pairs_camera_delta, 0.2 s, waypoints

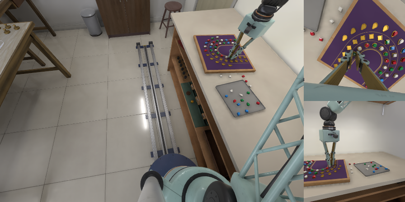R 562 -320 829, 0 47 88, -51 -76 41, 12. Base. Camera 625, 0 -47 -88

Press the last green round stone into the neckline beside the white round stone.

position x=+0 y=+1 z=+2 grip=+10
